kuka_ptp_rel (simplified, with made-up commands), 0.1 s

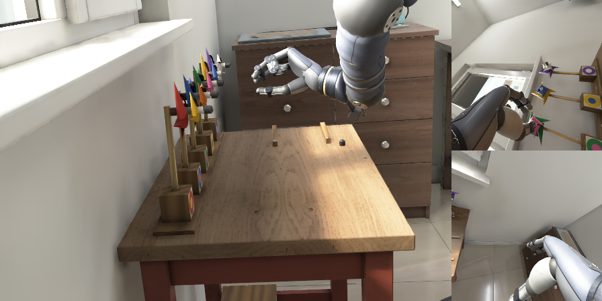R joints 76 49 -51 113 61 -99 50, 544 -226 419, 0 0 -100, 100 0 0, 96, tips 15 -12 123, 21 106 124, 4 106 125, -13 107 122, -28 104 102. L joints 30 62 -87 113 -68 -81 77, 495 326 186, 79 56 -25, -56 51 -65, 21, tips 15 -29 124, 24 -65 125, 6 -64 125, -10 -40 66, -21 -39 59. Torso joints 719. Base. Camera -214 1243 393, 64 -71 -29, -76 -65 -8

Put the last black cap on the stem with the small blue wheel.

R: PTP_REL {A1 0.02, A2 0.04, A3 0.04, A4 0.06, A5 0.05, A6 -0.04, A7 0.02}
L: PTP_REL {A1 0.02, A2 -0.83, A3 0.21, A4 2.63, A5 4.07, A6 0.07, A7 -1.96}
L: GRIP(20.4)
